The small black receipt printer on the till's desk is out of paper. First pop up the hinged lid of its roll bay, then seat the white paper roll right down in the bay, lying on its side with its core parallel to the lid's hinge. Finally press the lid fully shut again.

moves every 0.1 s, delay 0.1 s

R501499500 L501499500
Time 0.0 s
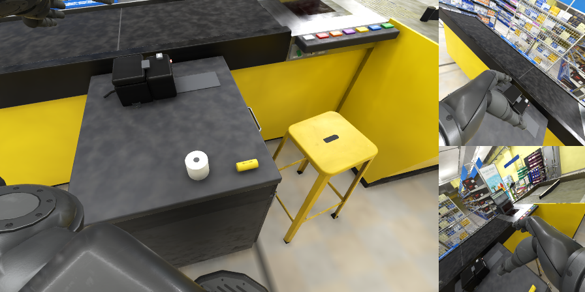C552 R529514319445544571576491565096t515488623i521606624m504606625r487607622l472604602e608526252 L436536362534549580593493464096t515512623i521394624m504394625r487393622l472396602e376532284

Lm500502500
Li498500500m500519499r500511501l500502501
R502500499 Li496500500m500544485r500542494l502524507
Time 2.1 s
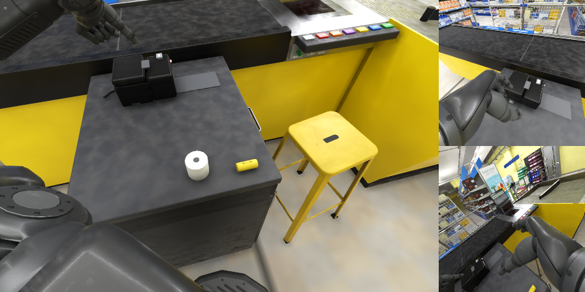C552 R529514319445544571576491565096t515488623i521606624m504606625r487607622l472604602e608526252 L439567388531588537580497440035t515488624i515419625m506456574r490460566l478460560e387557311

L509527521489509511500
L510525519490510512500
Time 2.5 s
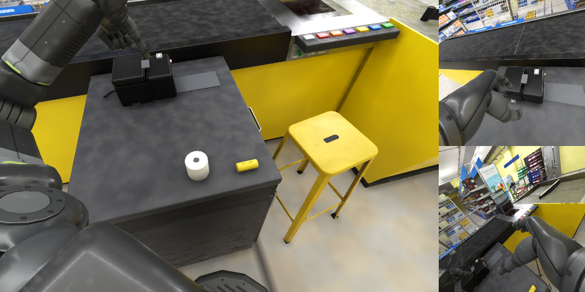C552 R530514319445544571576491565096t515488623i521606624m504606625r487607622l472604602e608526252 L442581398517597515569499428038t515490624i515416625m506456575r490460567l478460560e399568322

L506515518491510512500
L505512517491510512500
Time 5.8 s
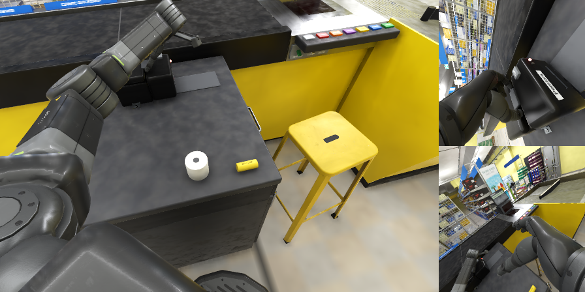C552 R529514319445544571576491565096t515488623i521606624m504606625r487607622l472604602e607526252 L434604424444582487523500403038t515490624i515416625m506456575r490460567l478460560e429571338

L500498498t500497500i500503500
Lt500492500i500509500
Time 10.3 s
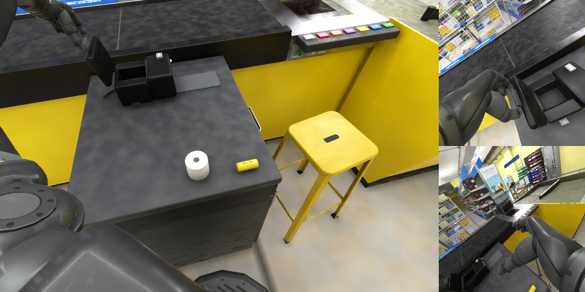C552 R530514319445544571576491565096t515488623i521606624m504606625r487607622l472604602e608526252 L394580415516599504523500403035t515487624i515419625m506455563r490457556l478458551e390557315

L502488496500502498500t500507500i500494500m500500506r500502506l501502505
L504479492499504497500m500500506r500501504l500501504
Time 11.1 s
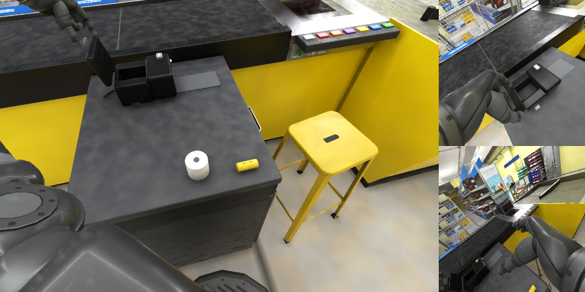C552 R530514319445544571576491565096t515488623i521606624m504606625r487607622l472604602e608526252 L409572401534593487494489401044t515494624i515413625m506456574r490461565l479461559e388554311

L531504475495515489500r500499501
L531508474495515489500
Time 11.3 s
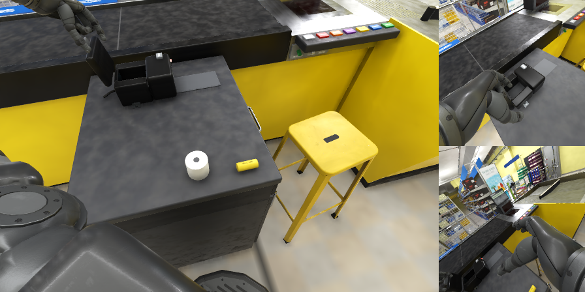C552 R530514319445544571576491565096t515488623i521606624m504606625r487607622l472604602e608526252 L415573396539590480482486403044t515494624i515413625m506456574r490460565l479461559e385552309

L532512473495515489500
L533517473494514490500
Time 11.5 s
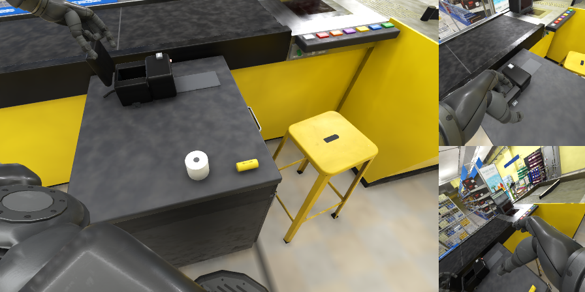C552 R530514319445544571576491565096t515488623i521606624m504606625r487607622l472604602e608526252 L422576390543586472470485406044t515494624i515413625m506456574r490460566l479461559e384548306

L533522473494514490500
L534526472495514489500
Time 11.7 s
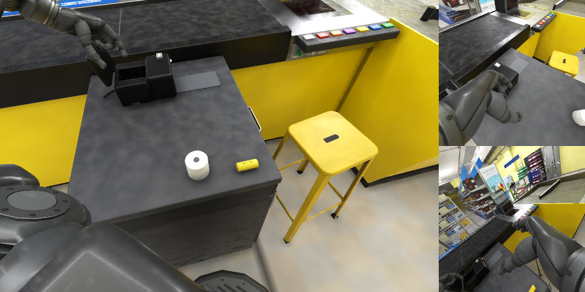C552 R530514319445544571576491565096t515488623i521606624m504606625r487607622l472604602e608526252 L431582382546580462456483412044t515494624i515413625m506456574r490460566l479461559e383547304

L534527472495514489500
L535527471495515489500
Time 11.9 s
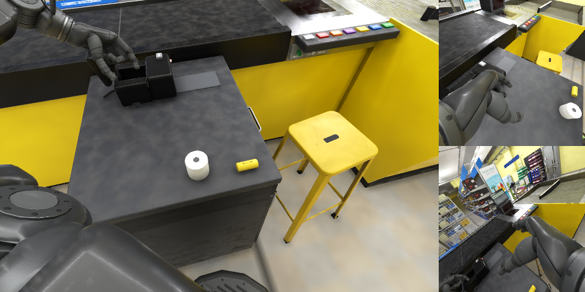C552 R530514319445544571576491565096t515488623i521606624m504606625r487607622l472604602e608526252 L437586377548576456448484416044t515494624i515413625m506456574r490460566l479461559e382546304

L535528471495515489500
L534527472495514490500
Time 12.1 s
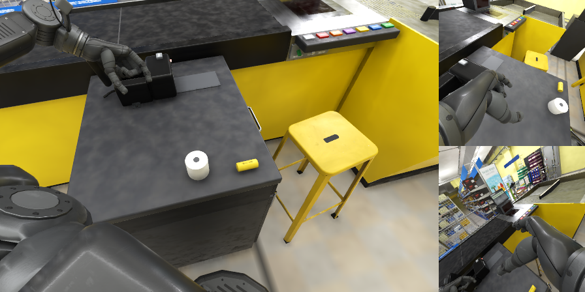C552 R530514319445544571576491565096t515488623i521606624m504606625r487607622l472604602e608526252 L444592371548570447437486424044t515494624i515413625m506456574r490460566l479461559e383548305

L535527472495514490500
L535527472494514490500
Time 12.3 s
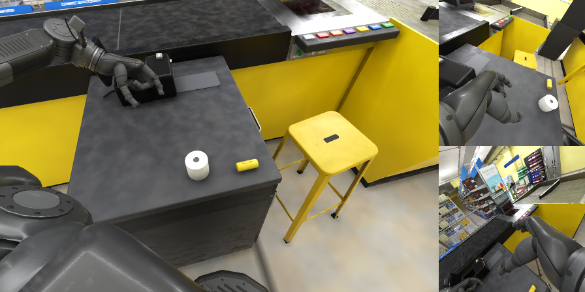C552 R529514319445544571576491565096t515488623i521606624m504606625r487607622l472604602e608526252 L452598364547564440428488431044t515494624i515413625m506456574r490460566l479461559e384551307

L535527471494515490500
L535526472495514490500
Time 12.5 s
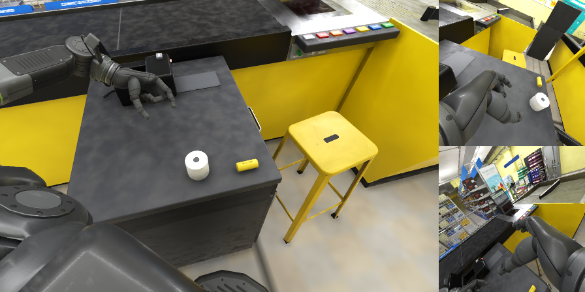C552 R529514319445544571576491565096t515488623i521606624m504606625r487607622l472604602e608526252 L459604358544558431420491440044t515494624i515413625m506456574r490460566l479461559e386557310

L535526472496514490500
L533525473496514491500e516528513
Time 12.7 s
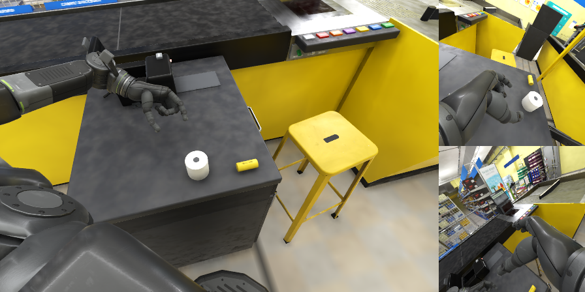C552 R529514319445544571576491565096t515488623i521606624m504606625r487607622l472604602e608526252 L467610351541552425414495450044t515494624i515413625m506456574r490460566l479461559e389564312

L526519479496511493500
L518512486498507495500
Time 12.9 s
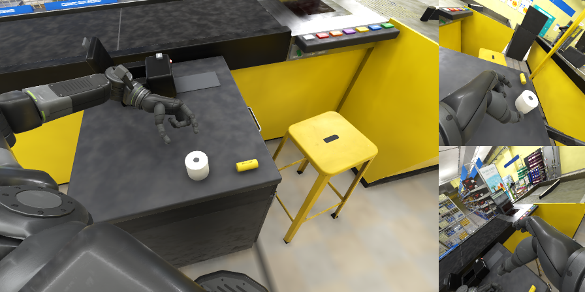C552 R529514319445544571576490565096t515488623i521606624m504606625r487607622l472604602e608526252 L473615347537547420409499458044t515494624i515413625m506456574r490460566l479461559e393569315

L508506492499503498500
hold
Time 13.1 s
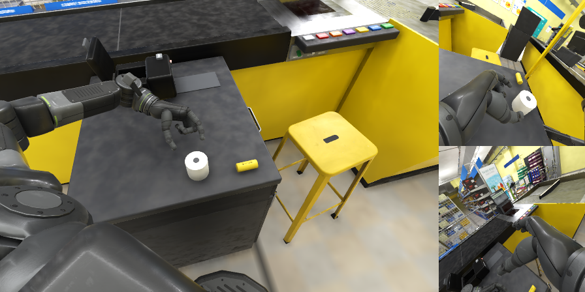C552 R530515319445544571576491565096t515488623i521606624m504606625r487607622l472604602e608526252 L474616345535546418408500460044t515494624i515413625m506456574r490460566l479461559e394571316

hold
hold
hold
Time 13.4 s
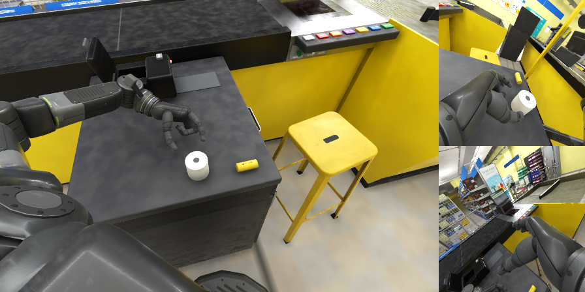C552 R529515319445544571576491565096t515488623i521606624m504606625r487607622l472604602e608526252 L474616345535546418408500460044t515494624i515413625m506456574r490460566l479461559e394571316

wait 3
L500499500
hold
L501499500
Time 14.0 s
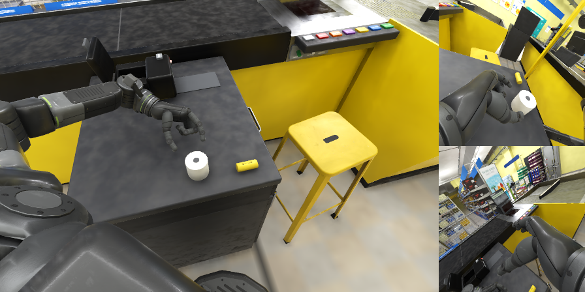C552 R529515319445544571576491565096t515488623i521606624m504606625r487607622l472604602e608526252 L474616345536546418408500460044t515494624i515413625m506456574r490460566l479461559e394571316

hold
L501499499
L501500497
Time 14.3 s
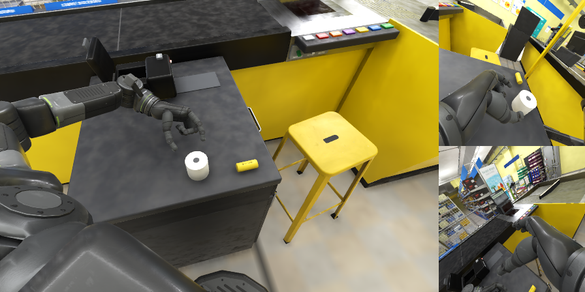C552 R529515319445544571576491565096t515488623i521606624m504606625r487607622l472604602e608526252 L474616345535546418408500460044t515494624i515413625m506456574r490460566l479461559e394572316

L502503495
L504507491
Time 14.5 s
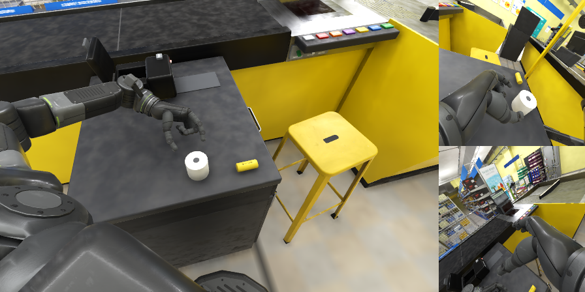C552 R529515319445544571576491565096t515488623i521606624m504606625r487607622l472604602e608526252 L475617344536546419408500460044t515494624i515413625m506456574r490460566l479461559e394572316

L507512487
L508515484
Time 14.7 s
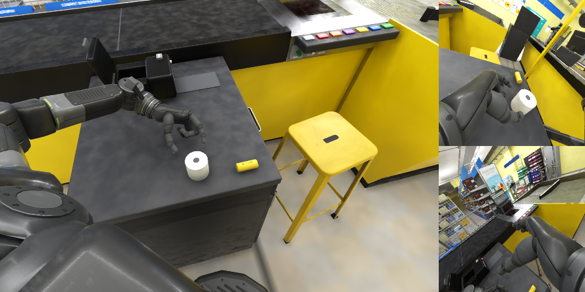C552 R529515319445544571576491565096t515488623i521606624m504606625r487607622l472604602e608526252 L476619342535546418408500460044t515494624i515413625m506456574r490460566l479461559e393572315

L508515483
L506510485t500495500i500505500
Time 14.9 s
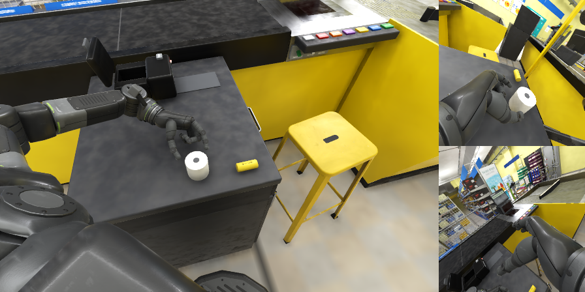C552 R529515319445544571576491565096t515488623i521606624m504606625r487607622l472604602e608526252 L477623339535546418408500460044t515494624i515413625m506456574r490460566l479461559e393573315

L505505488
L504501492t500495500i500505500
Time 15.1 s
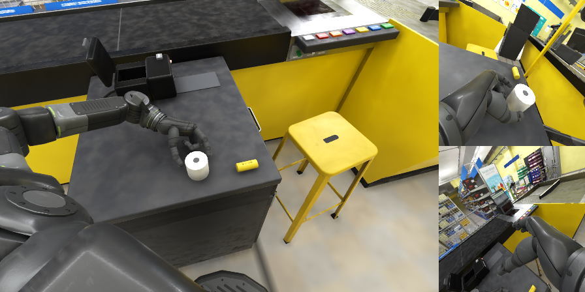C552 R529515320445544571576491565096t515488623i521606624m504606625r487607622l472604602e608526252 L478625336536546418408500460040t515492624i515416625m506456574r490460566l479461559e393573314

Lt500495500i500504500
Lt500497500
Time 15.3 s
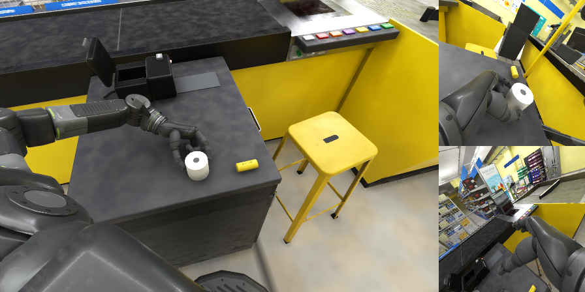C552 R529515320445544571576491565096t515488623i521606624m504606625r487607622l472604602e608526252 L479625335535546418408500460035t515488624i515419626m506456574r490460566l479461559e393573314

Lt501491499i501509499m500500498r500500498l500500498
Lt501484498i502516498m500500497r500500497
Lt501481498i502519497m500500497r500500497l501500497
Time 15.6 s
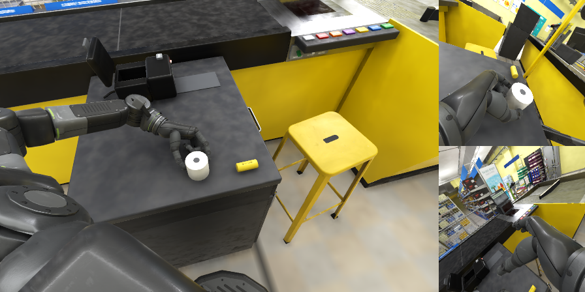C552 R529515320445544571576491565096t515488623i521606624m504606625r487607622l472604602e608526252 L479625335535546418408500460034t515487624i515420625m506456573r490460565l479461558e393573314

Lt501479497i502521496m500500497r500500497
Lt501479497i501521496m500500497r500500497l501499497
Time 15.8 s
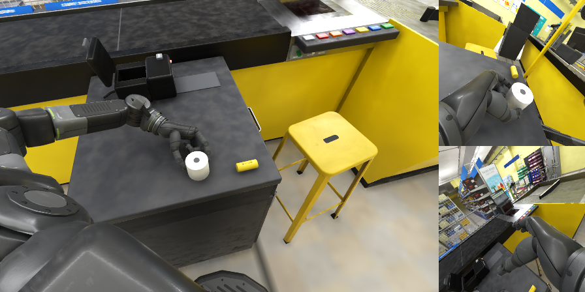C552 R529515320445544571576491565096t515488623i521606624m504606625r487607622l472604602e608526252 L479625335535546418408500460032t515486624i515421625m506456570r490460562l479461556e393573314

Lm500500497r500500497
Lm500500497r500500497l500500498
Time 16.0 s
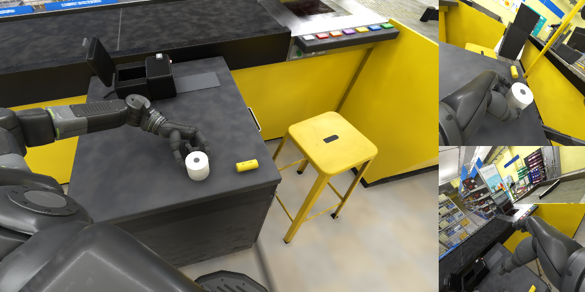C552 R529515320445544571576491565096t515488623i521606624m504606625r487607622l472604602e608526252 L479625335535546418408500460032t515486624i514421625m506456568r490460560l479460554e393573314

Lm500500497r500499497l500500498
L500494499
L500488499502500501500m500500497l500499498
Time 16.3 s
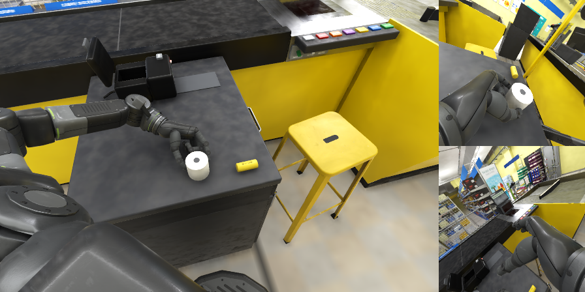C552 R529515320445544571576491565096t515488623i521606624m504606625r487607622l472604602e608526252 L479625335535546418408500460032t515486624i514421625m506456566r490459558l479460553e392572314

L498479502505501503500r499499499
L495473507507502504500
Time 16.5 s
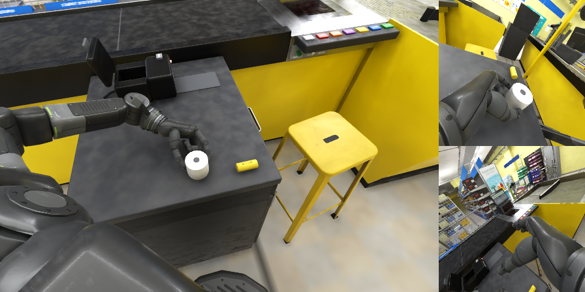C552 R529515320445544571576491565096t515488623i521606624m504606625r487607622l472604602e608526252 L479622335535548419408500461032t514486624i514421625m506456564r490459557l479460552e391569313

L487475517511502505500m500499499r500499499l500499499
L479479526514503506500
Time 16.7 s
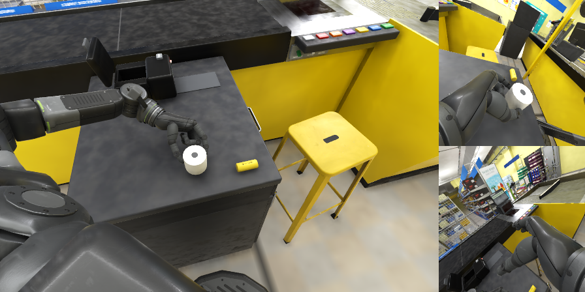C552 R529515319445544571576491565096t515488623i521606624m504606625r487607622l472604602e608526252 L477616337532554422407500462032t514486624i514421625m506456564r490458557l479459552e390566313

L475482531515503507500
L473483533516503507500r499499499
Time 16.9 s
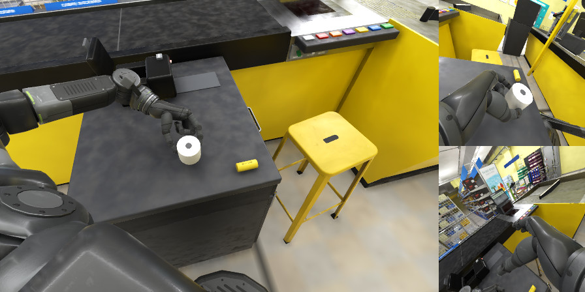C552 R529515320445544571576491565096t515488623i521606624m504606625r487607622l472604602e608526252 L472613344527564428407499464033t514486624i514421625m506455563r490458556l478459551e389563313

L472483534517504508500
L473483534517504508500
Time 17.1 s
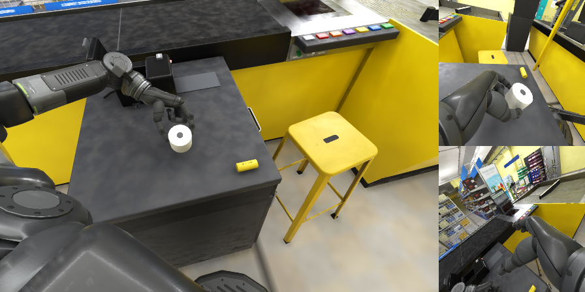C552 R529515320445544571576491565096t515488623i521606624m504606625r487607622l472604602e608526252 L465610352522574437406499466033t514486624i514421625m506455563r490457556l478459551e390562313

L474483533516503507500
L473483533516504508500
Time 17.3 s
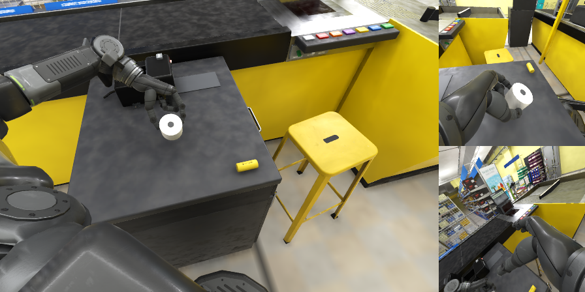C552 R530515319445544571576491565096t515488623i521606624m504606625r487607622l472604602e608526252 L459607360516583446405497468033t514486624i514421625m506455563r490457556l478458551e390562314

L473484532516504508500
L474485533517504508500
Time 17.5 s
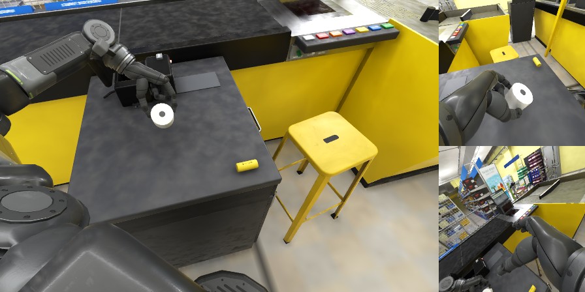C552 R530515319445544571576491565096t515488623i521606624m504606625r487607622l472604602e608526252 L452604368509589456405495470033t514486624i514421625m506455563r490457556l478458551e392562316

L473485532517503508500
L473484532517503508500e506496508
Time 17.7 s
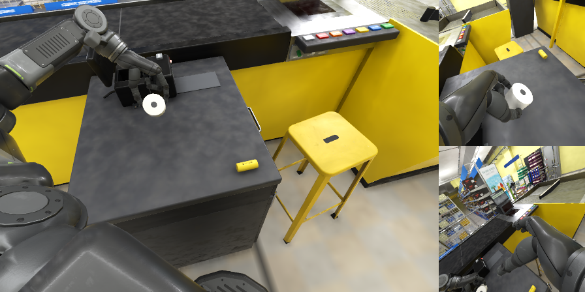C552 R530515319445544571576491565096t515488623i521606624m504606625r487607622l472604602e608526252 L446601376503595468404494472033t514486624i514421625m506455563r490457556l478458551e393562317

L474484532517504508500e507496508
L473485533517504508500e508498508
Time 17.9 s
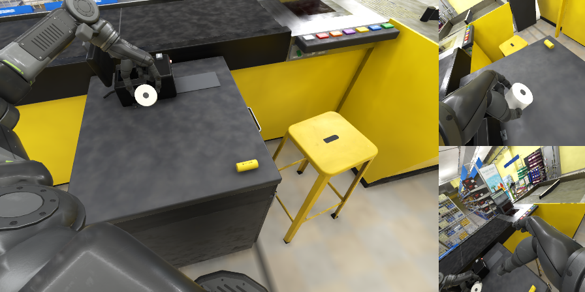C552 R530514319445544571576491565096t515488623i521606624m504606625r487607622l472604602e608526252 L440598384497598480404492474033t514486624i514421625m506455563r490457556l478458551e394561319

L474487533517504508500e508498508
L476490533517504508500
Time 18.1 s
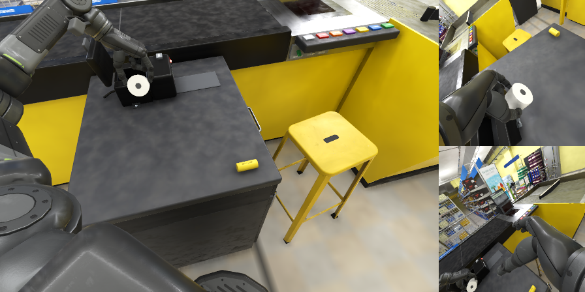C552 R530514319445544571576491565096t515488623i521606624m504606625r487607622l472604602e608526252 L433595392491599492404489475033t514486624i514421625m506455563r490457556l478458551e396560321

L478494534517503508500
L481499535517503507500
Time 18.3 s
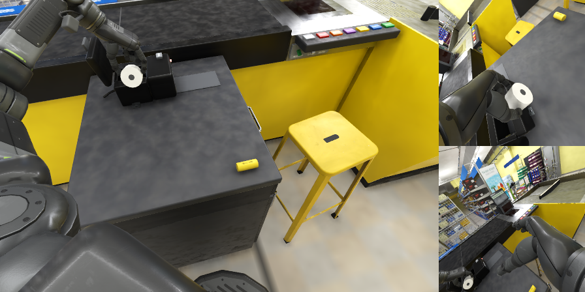C552 R530514319445544571576491565096t515488623i521606624m504606625r487607622l472604602e608525251 L427593402484598508404486476033t515486624i514421625m506455563r490457556l478458551e398560322

L483503536517504508500
L486506535516503508500
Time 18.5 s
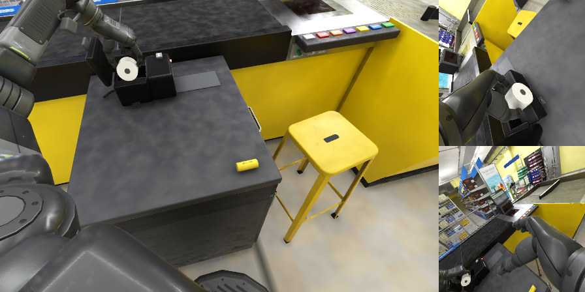C552 R530514319445544571576491565096t515488623i521606624m504606625r487607622l472604602e608525251 L423594408480596518404485477033t515486624i514421625m506455563r490457556l478458551e401560324

L491506527512502506500
L494504517509502504500
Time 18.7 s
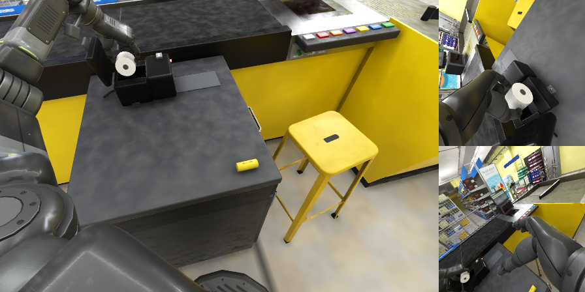C552 R530514319445544571576491565096t515488623i521606624m504606625r487607622l472604602e608525251 L420595416476593528404482477033t515486624i514421625m506455563r490457556l478458551e403561326

L498501508
hold
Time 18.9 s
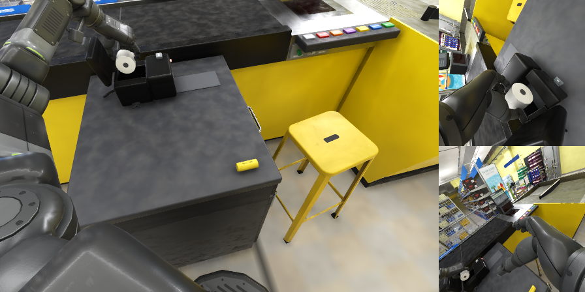C552 R530514319445544571576491565096t515488623i521606624m504606625r487607622l472604602e608525251 L419596420474591533404481477033t515486624i514421625m506455563r490457556l478458551e404561326

hold
L500498498
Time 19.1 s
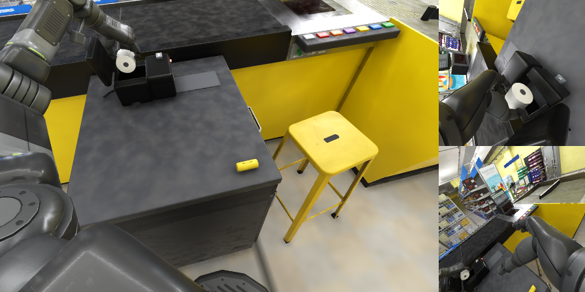C552 R530514319445544571576491565096t515488623i521606624m504606625r487607622l472604602e608525251 L419596420474591533404481477033t515486624i514421625m506455563r490457556l478458551e404561327

hold
hold
hold
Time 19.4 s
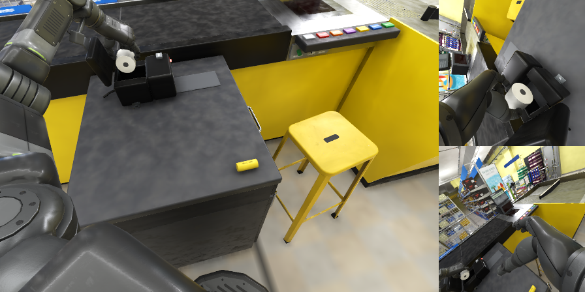C552 R530514319445544571576491565096t515488623i521606624m504606625r487607622l472604602e608526251 L419596420474591534404481477033t515486624i514421625m506455563r490457556l478458551e404561327

hold
hold
L501497498
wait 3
L500502498t500479497i503521497
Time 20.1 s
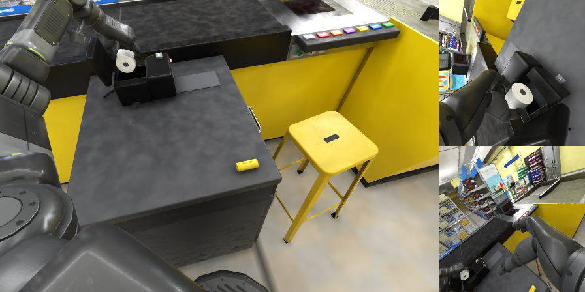C552 R530514319445544571576491565096t515488623i521606624m504606625r487607622l472604602e608526251 L419596420474591534404481477033t515486624i514421625m506455563r490457556l478458551e404561327

L500507498
L500515498
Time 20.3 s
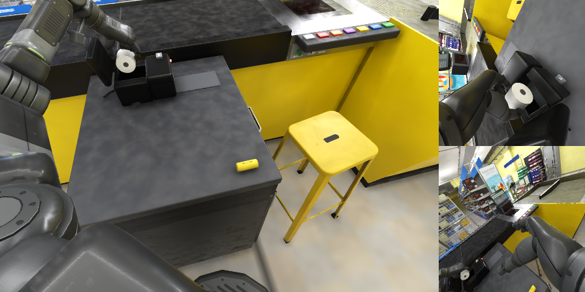C552 R530514319445544571576491565096t515488623i521606624m504606625r487607622l472604602e608526251 L419597420474591534404481477033t514486624i515421625m506455563r490457556l478458551e403562326

L500520498499500500500
L500522498
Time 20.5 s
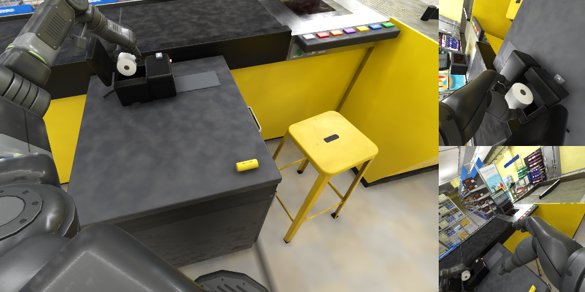C552 R530514319445544571576491565096t515488623i521606624m504606625r487607622l472604602e608526251 L419601420474591533404481477033t514486624i515421626m506455563r490457556l478458551e403563326

L500519498
L499516498500501502500
